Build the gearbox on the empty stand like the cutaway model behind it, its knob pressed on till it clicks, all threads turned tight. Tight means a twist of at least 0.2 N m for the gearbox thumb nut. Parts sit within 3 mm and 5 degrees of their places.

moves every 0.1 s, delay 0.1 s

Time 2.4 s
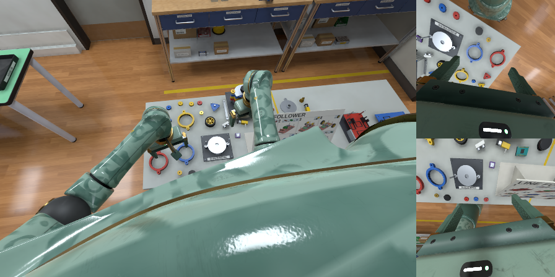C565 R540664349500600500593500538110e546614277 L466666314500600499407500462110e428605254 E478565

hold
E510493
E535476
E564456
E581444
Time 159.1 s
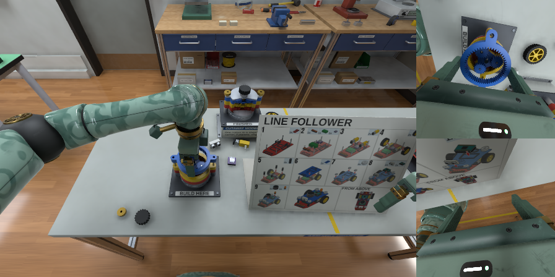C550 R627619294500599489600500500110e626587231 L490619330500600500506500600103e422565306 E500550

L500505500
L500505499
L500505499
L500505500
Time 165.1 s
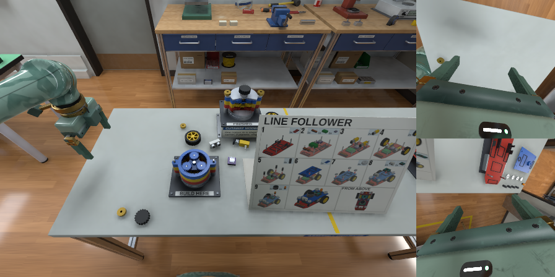C550 R663578306558581502571448548110e638561237 L416611341500600500506500600110e379557279 E500550

R525389525488477464500
R512394523488481466500
R501407520488485470500e496451510
R494424516489488475500
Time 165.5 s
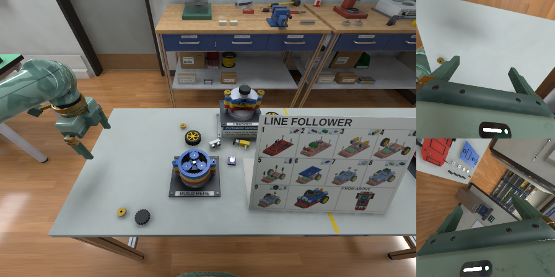C550 R672532316588545514521436574110e640535242 L416611341500600500506500600110e379557279 E500550

R493446512492492482500
R495468506496496489500
R498488502
hold
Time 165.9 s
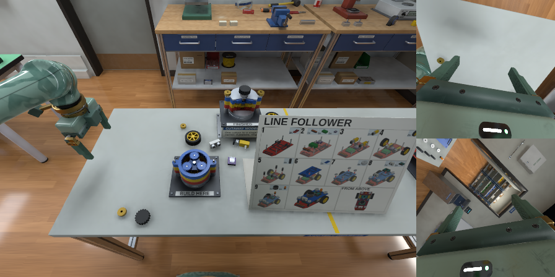C550 R669513320594527519500442581110e638523245 L416611341500600500506500600110e379558279 E500550

R500500499
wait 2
R501499500
R502497500500499498500
R503495501500498497500
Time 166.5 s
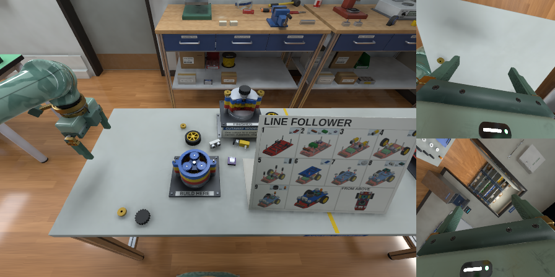C550 R669512321595526519499442581110e638523245 L416611341500600500506500600110e379558279 E500550

R505493501499498496500
R507490502499497494500
R508487503499496492500e501503495
R509485503499496490500e501504495
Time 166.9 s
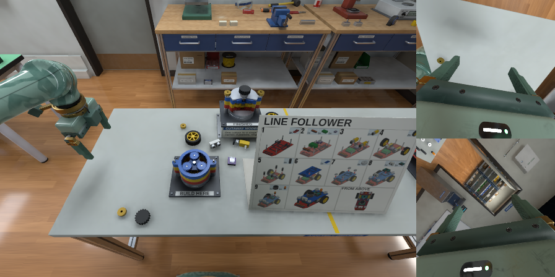C550 R672510321595520522493443582110e639525245 L416611341500600500506500600110e379557279 E500550

R509483504499495489500e502507495
R508482506498494488500e502508496
R508480508498493486500e502509496
R506479510498491485500e502512497
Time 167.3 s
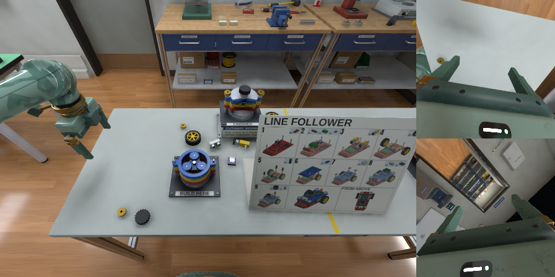C550 R675502323596506529478447582110e639527243 L416611341500600500506500600110e379557279 E500550

R503478512498490484500e502513498
R500479514497490482500e502515499
R496479517497489481500e502517500
R492480520496488480500e502518500
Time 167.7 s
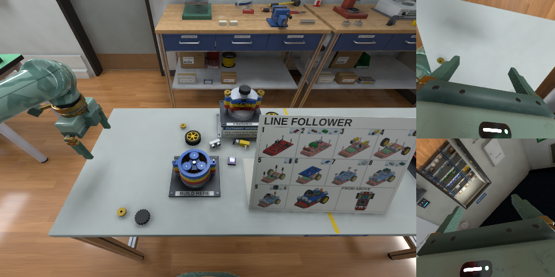C550 R677494329590485541456458580110e640532241 L416611341500600500506500600110e379557279 E500550

R488483523495487479500
R483485525495486478500
R478490528495485478500e500517505 Le500501500
R473494532494484477500e500517507
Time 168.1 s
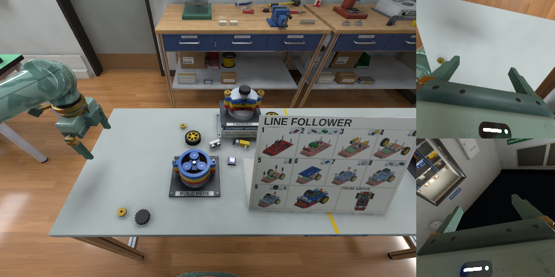C550 R672486338573464558433480572110e641537242 L416611341500600500506500600110e379557279 E500550

R465498537492482475500
R460505539491481475500e498516513
R456511538490481476500e498510512
R450517537490479475500e498506512
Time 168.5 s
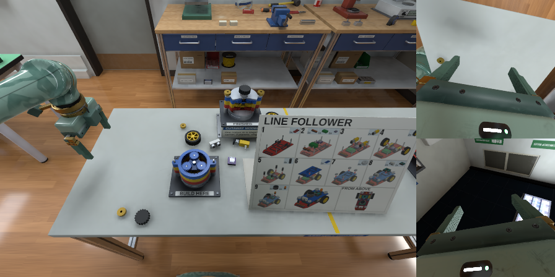C550 R659486353542451577417513554110e640544245 L416611341500600500506500600110e379558279 E500550

R445523535489478474500e497506515
R440529533488477473500e497503515
R437533527488477472500e496502518
R436539521488477472500e496500517
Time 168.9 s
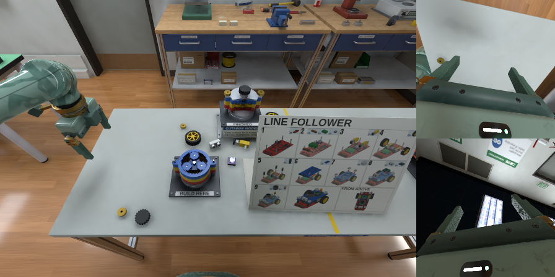C550 R636495368498457590417552522110e639546252 L416611341500600500506500600110e379558279 E500550

R438543515488476471500e496495516
R441545507488476471500
R447548501487476470500e495492516
R455551495486477469500e494490518
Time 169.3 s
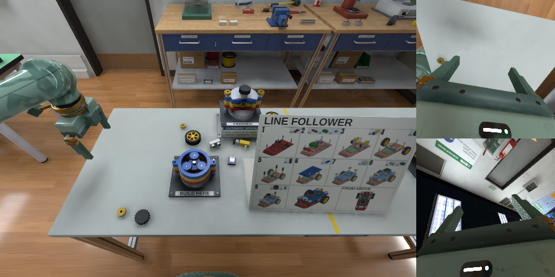C550 R609512375454483587445583487110e637545259 L416611340500600500506500600110e379557279 E500550

R465550489486478469500e494488516
R475550484486480469500e495486513
R486547481487481470500e495485511
R497544479487482470500e494485513
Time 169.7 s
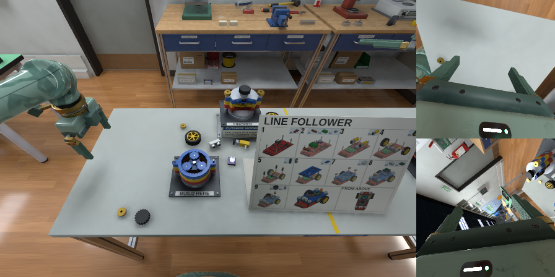C550 R593533372431526567495591459110e635540265 L416611341500600500506500600110e379558279 E500550

R507539477487483471500e494484512
R516534476487485471500e495482508
R522527476487487472500e495482507
R528521476488489473500e495482505 Le500500500
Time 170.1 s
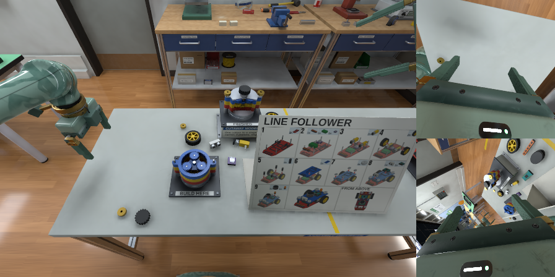C550 R595551363437565542542574448110e633534269 L416611341500600500506500600110e379558279 E500550

R532515476488490475500e495484503
R536510477489491476500e495484504 L501500499
R535504479490493479500e496485501
R534500480490495481500e496486501
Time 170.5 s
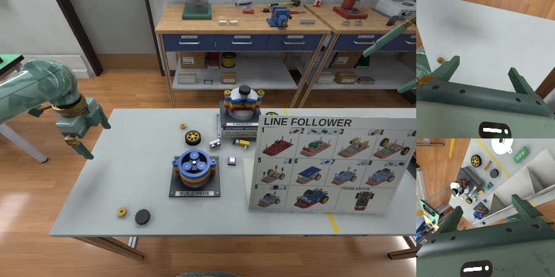C550 R609558353462590522573543447110e631527271 L416611341500600500506500600110e379558279 E500550

R532497481491495482500e496486502
R530495483492496484500e497489499
R526494485493497487500e497489499
R522494488494498489500
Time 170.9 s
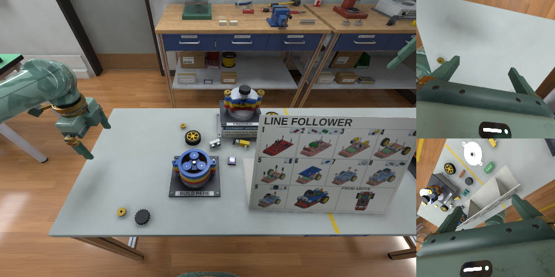C550 R623557345486599508584516448110e630521271 L416611341500600500506500600110e379558279 E500550

R517495490496498492500
R512495493497499494500
R507497495
R502498498499500498500
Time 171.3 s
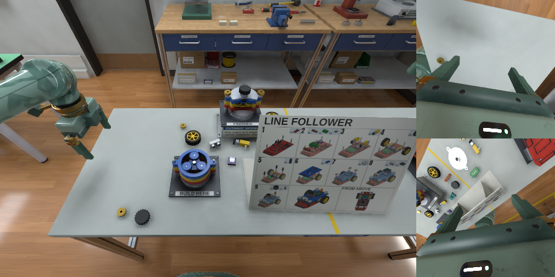C550 R630555341498600501586502450110e629518270 L416611340500600500506500600110e379558279 E500550

hold
hold
hold
B501498502
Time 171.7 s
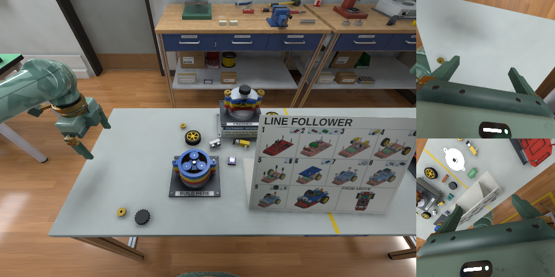C550 R631554340500600500586500450110e629518270 L416611340500600500506500600110e379558279 E500550

B503489510
B508474523
B513460536
R505503501 B517451544
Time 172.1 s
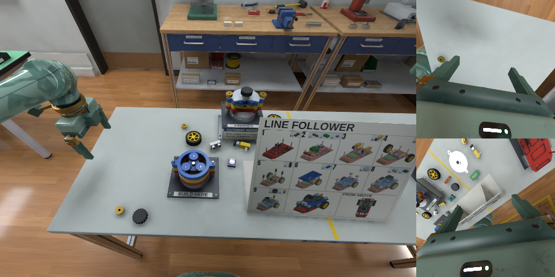C550 R631553340501600500586499450110e628518268 L417611341500600500506500600110e379558280 E500550

B518446548
L499500500 B518446549
B517450545
B514459537
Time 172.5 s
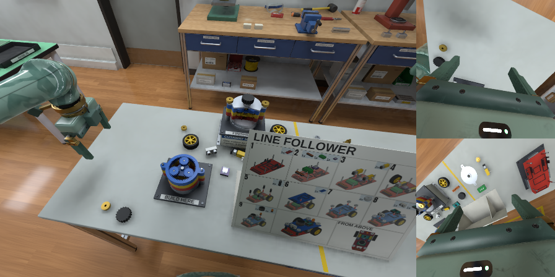C550 R631554340500600500587500450110e627518267 L416611341500600500506500600110e377558280 E500550

B509471526
B504486513
hold
hold
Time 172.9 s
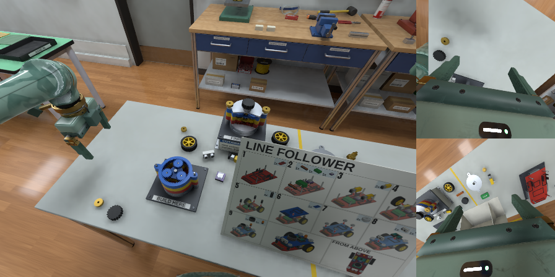C550 R631555340500600500587500450110e628518270 L416611340500600500506500600110e379558278 E500550

hold
hold
hold
hold
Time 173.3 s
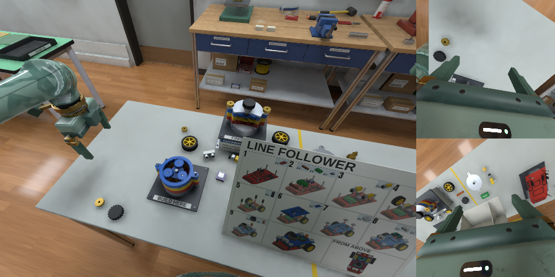C550 R631554340500600500586500450110e629518270 L416611340500600500506500600110e379558279 E500550

hold
hold
hold
R501509500
R502520501
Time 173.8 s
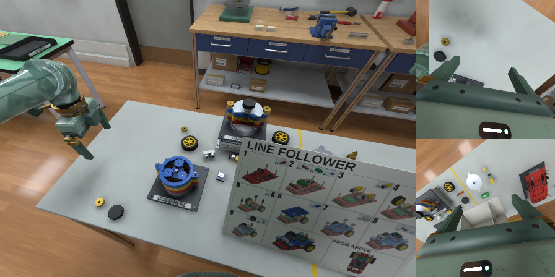C550 R631554340500600500586500450110e629518270 L416611341500600500506500600110e379558279 E500550

R504538503
R505552505500500500460
R506562505500500500460
R506564506501500500460
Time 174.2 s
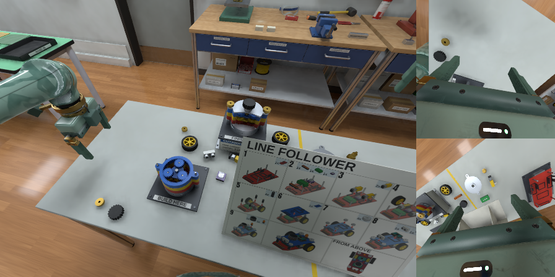C550 R632569342500600499586499450092e631525270 L416611341500600500506500600110e379558279 E500550

R506565505501500500460
R506565505
R506566506e495519512
R506564506
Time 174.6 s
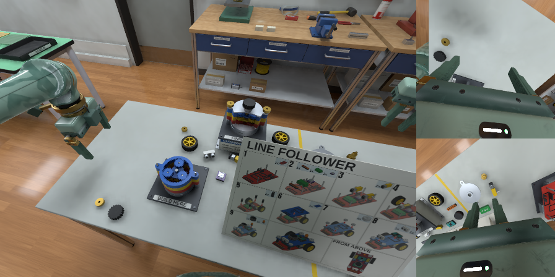C550 R635597344500600499586499450030e631535273 L416611341500600500506500600110e379558279 E500550

R506562506
R506559505
R505544504
R503528503
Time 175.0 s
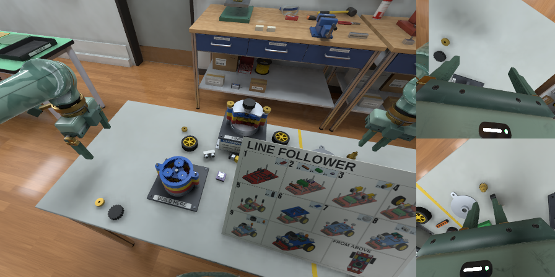C550 R638624347500600499586499450030e627545280 L416611340500600500506500600110e379558279 E500550

R501512502501500500500
hold
hold
hold
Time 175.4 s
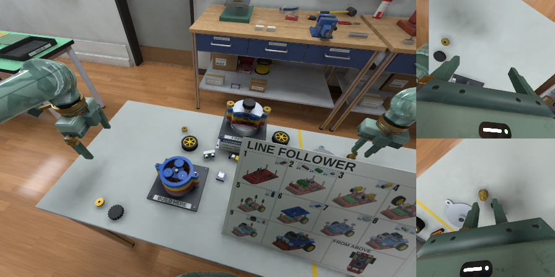C550 R638632348500600500587500450030e624549282 L416611341500600500506500600110e379558279 E500550

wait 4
R501501503
R501505507
R501513506
R501519504
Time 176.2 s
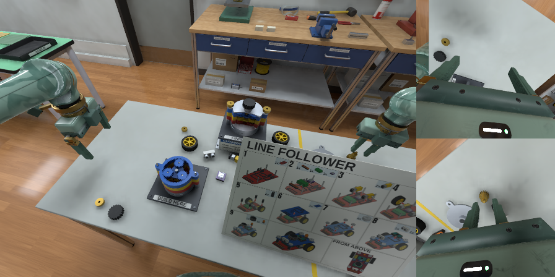C550 R639633349500600500586500450030e623551284 L416611341500600500506500600110e379558279 E500550

R501518501
R500513500
hold
R500501500
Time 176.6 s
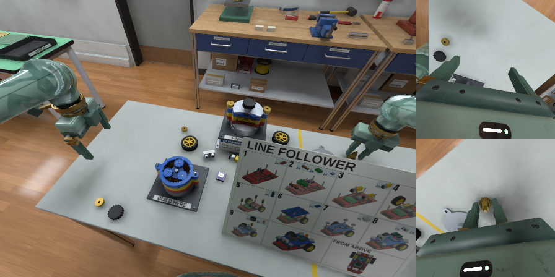C550 R639640350500600500586500450030e619556287 L416611340500600500506500600110e379558279 E500550

hold
R500500499500500500470
hold
hold
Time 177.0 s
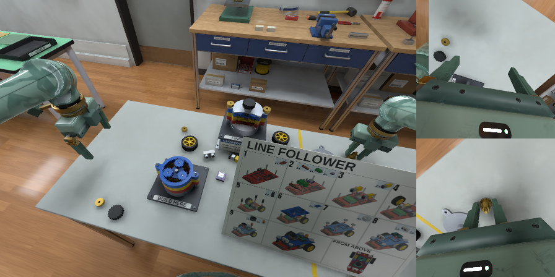C550 R639640350500600500586500450016e619556287 L416611341500600500506500600110e379558279 E500550

hold
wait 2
R500490500
R499479499
R493462498
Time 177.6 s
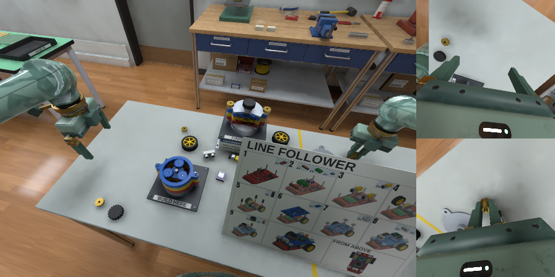C550 R639639350500600500586500450015e620555287 L416611340500600500506500600110e379558279 E500550

R483452496500499500500e517467485
R464456494500497501500
R447467490499496501500
R439474489499496501500
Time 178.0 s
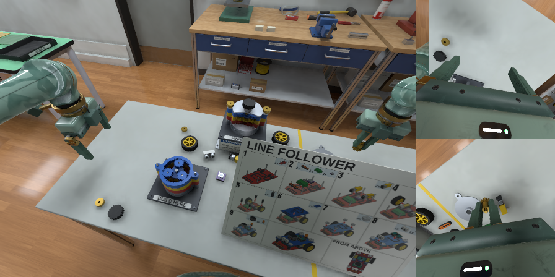C550 R631622349500600501587500451015e626544280 L416611341500600500506500600110e379558279 E500550

R437475489500496501500
R438476489500496500500
R438476488499496500500e493483509
R437475488499496501500
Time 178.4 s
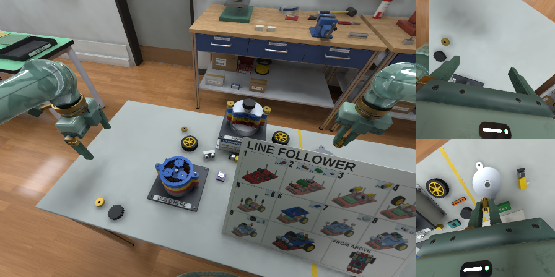C550 R606612345501600501590500456015e628538278 L416611341500600500506500600110e379558279 E500550

R436475489499496501500
R437476489499496501500
R437477489500496500500
R436479489500496500500
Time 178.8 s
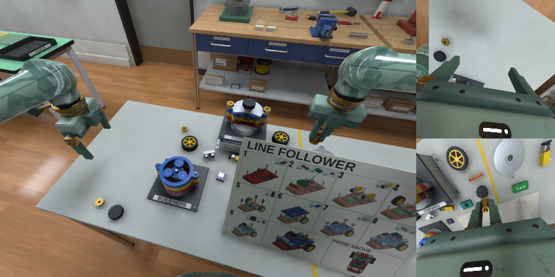C550 R579602340500600500592500462015e623530284 L416611341500600500506500600110e379558279 E500550

R435482488499496501500
R436485488499496501500
R435487488500496501500
R434490489500496500500
